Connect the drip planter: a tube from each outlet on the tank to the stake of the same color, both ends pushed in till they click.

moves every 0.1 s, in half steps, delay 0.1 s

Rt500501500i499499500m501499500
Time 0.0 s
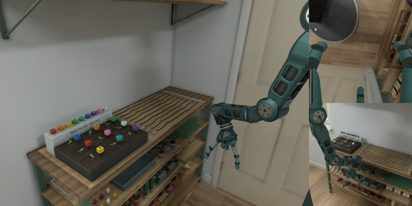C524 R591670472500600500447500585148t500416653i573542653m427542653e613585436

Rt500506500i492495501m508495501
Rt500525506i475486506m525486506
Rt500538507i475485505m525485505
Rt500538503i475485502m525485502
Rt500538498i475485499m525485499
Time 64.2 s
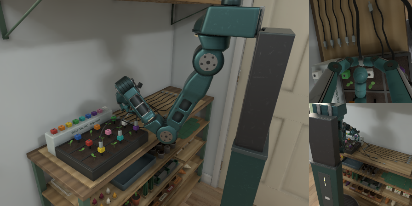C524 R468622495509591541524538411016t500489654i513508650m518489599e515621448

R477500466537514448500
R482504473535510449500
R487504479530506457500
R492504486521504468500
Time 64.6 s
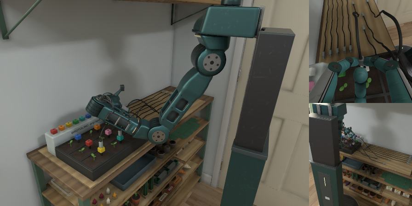C524 R464621487545565561532552421016t500489654i513508650m518489599e505616441

R497502493512502482500
R499502498
R501500502500500500500
hold
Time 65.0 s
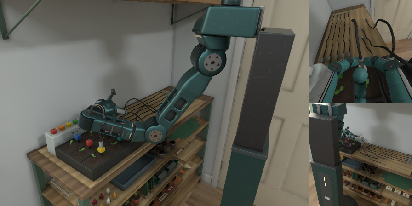C524 R463621485555550567539556426016t500489654i513508650m518489599e503615439

R500500500
hold
R498506501501500497500
R497518503502500495500
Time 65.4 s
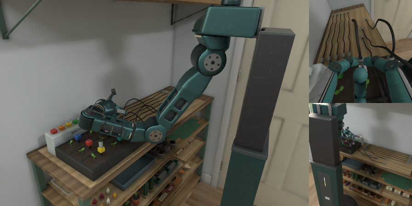C524 R463621485555551567539555426016t500489654i513508650m518489599e503615439

R497524503504500494500
R498522501
R500522500
R501524497
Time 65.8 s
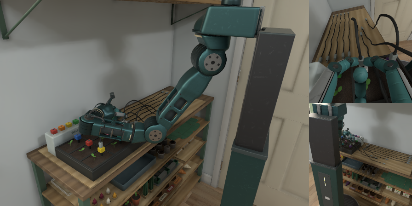C524 R463625486556548568540556427016t500489654i513508650m518489599e502614440

R501520497
R499516498
R497510499
R497504499
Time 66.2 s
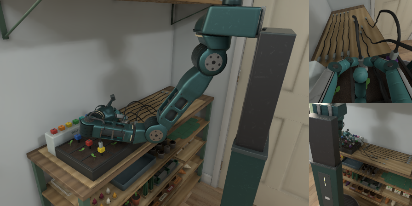C524 R463627486556547568540556428016t500489654i513508650m518489599e503614440

R499500498
R499500498
hold
hold
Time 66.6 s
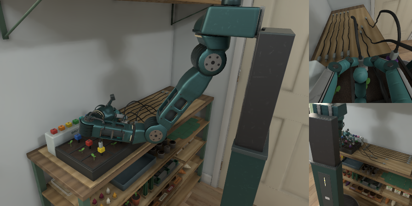C524 R463627486556548568540556427016t500489654i513508650m518489599e503615440

Rt500501498i495497496m499500511
Rt500486498i511506499m496502515
Rt500482501i512507500m495503515
Rt500483500i514508501m496502513
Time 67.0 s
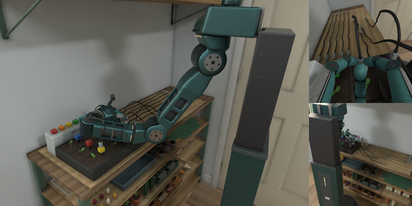C524 R463627486556548568540555427023t500481652i517510649m517490610e503615440

Rt500496498i503502503m497501511
Rt500507496i496498502m498501509
Rt500511495i493496502m498501509
Rt500509497m497501509
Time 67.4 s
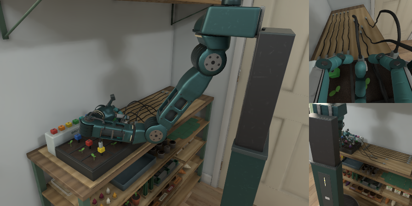C524 R463627486556548568540555427028t500476650i523513652m513492624e503615440

Rt500505497
Rt500503499
hold
hold
Rt500499501
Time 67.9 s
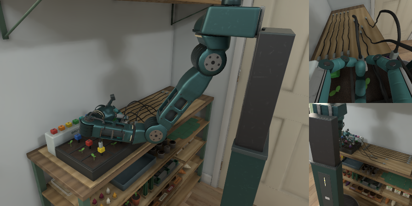C524 R463627486556548568540555427018t500483647i519511653m511494631e503615440

Rt500497502
Rt500497502
R497500497t500498502
Rt500498502
hold
Rt500497502
hold
R501496497497500499500
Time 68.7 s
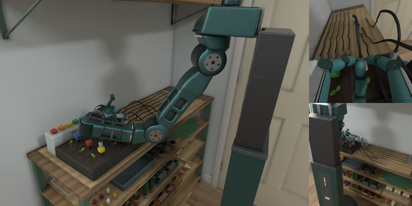C524 R463627485556548568540555427021t500479652i519511653m511494631e503614439

R504486498492500497500
R504478500489500494500
R506476504489500494500
R506482504492500497500
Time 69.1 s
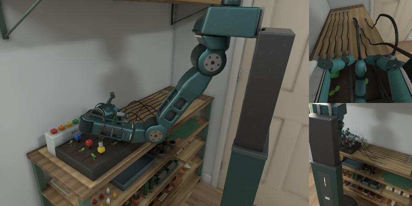C524 R463625485557549565542551425022t500477653i519511653m511494631e503615440

hold
hold
hold
hold
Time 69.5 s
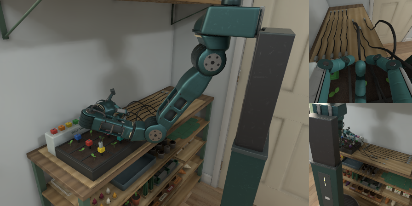C524 R464622486558551564543547423022t500477653i519511653m511494631e503614440

hold
R501500502
hold
R501500502
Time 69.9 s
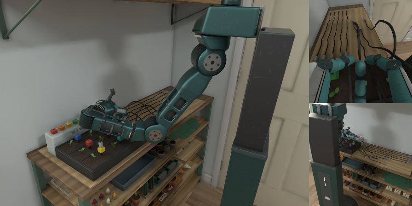C524 R464622486558551564543548423022t500477653i519511653m511494631e503614440

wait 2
Rt500509500i491495500
Rt500524494i479488488
Rt500524493i479488487
Rt500516494i480488485
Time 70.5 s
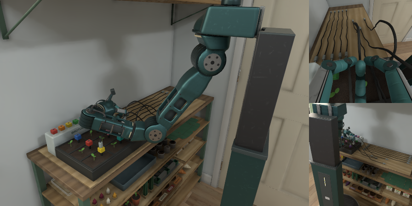C524 R464622486558551564543548423008t500487651i510506650m511494631e503615440

R500502500498502501500t500524487i481489484
Rt500526484
Rt500525484i481489484
R502504499499500498500t500524485i480488484
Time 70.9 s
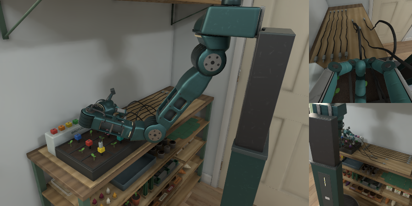C524 R464622486558551563542547423003t500493652i508505648m511494631e502614440

Rt500523485
Ri479488483
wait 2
R503508501
R503512503
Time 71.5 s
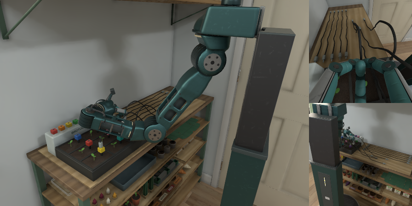C524 R464622486559551563542547423003t500493652i508505648m511494631e502614440

R503516503
R503520501
R503524501
R501530502
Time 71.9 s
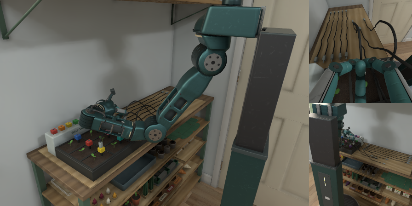C524 R464622486559550564542548423003t500493652i509505648m511494631e502614440

R501532502
R503534501
R503532503
hold
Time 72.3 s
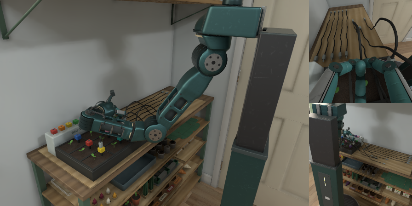C524 R464624486558550564543548424003t500494652i509505648m511494631e502614440

hold
R507524506
R507518506
R504510505
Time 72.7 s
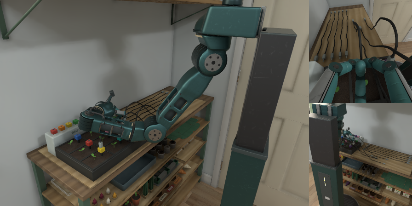C524 R463624486558550564543548424003t500494652i509505648m511494631e502614440

R504502505
R504496505
R504496505
R505496502
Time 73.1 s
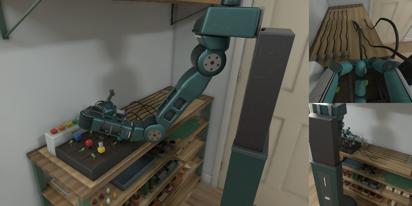C524 R463623486559551563543547423002t500496651i509505649m511494631e502614440

hold
hold
Rt500515490i482489486
Rt500478506i510506499
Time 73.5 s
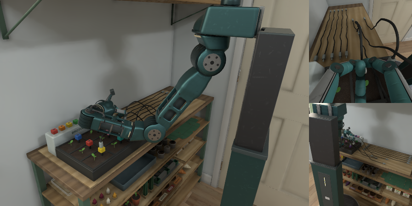C524 R463623486559551563542547422001t500497650i509505649m511494631e502614441

Rt500476506
Rt500479504i510506498
Ri510506502
Rt500507497i503502504
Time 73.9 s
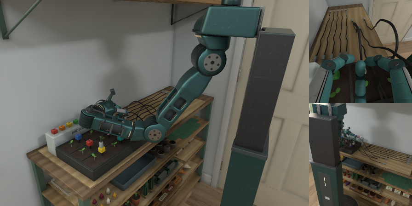C524 R464623486559551563542547422023t500475655i518511647m511494631e502614441

Rt500511496i500500504
Rt500508498i497498503
Rt500502500
hold
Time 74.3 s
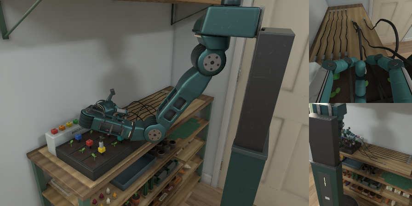C524 R464623486559551563542547422018t500484652i520511652m511494631e502614441

hold
R481480490496496512500
R461460488490490528500
R449450508479490543500
R450450536468490550500
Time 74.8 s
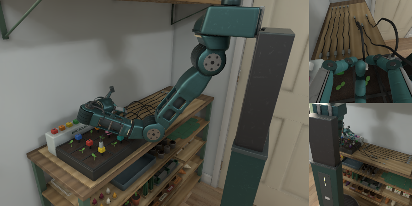C524 R460619485551558563540548422017t500484653i519511652m511494631e500613440

R467460550466486555500
R485474554467482557500
R496486569466476555500
R499496587464472549500
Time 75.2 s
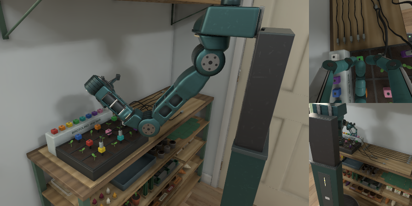C524 R451612493517586548531542415017t500484653i519511652m511494631e498611447

R504512600464472539500
R510532604464474528500
R520554596459478521500
R530570583453482517500
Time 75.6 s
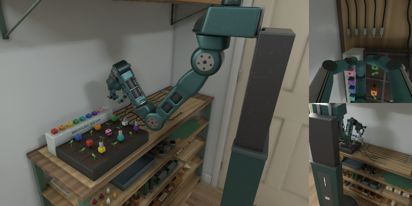C524 R451614513483596523537528412017t500484653i519511652m511494631e506613465

R536586563446484516500
R538594545440488516500
R536598524434494514500
R535590507437498510500
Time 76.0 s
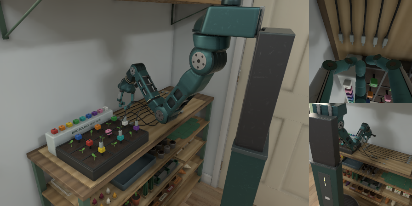C524 R457631526472594483546498411017t500484653i519511652m511494631e517614479

R541562485457500507500
R550532469480500504500
R551514462494500502500
R546506464
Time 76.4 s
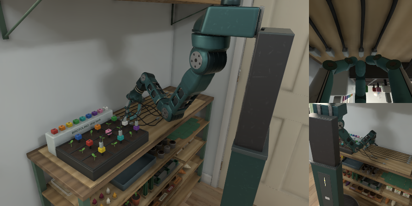C524 R466644524467582453548472417017t500484653i519511652m511494631e525615482

R528502478
hold
hold
hold
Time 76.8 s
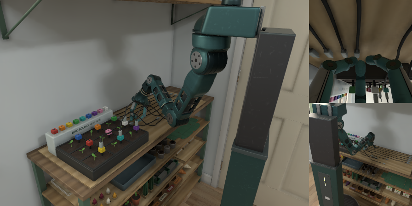C524 R473645519466582453547472417017t500484653i519511652m511494631e530618478

R491502504494504491500
R484504504489508485500
R484510504490506487500
R491518504494504491500
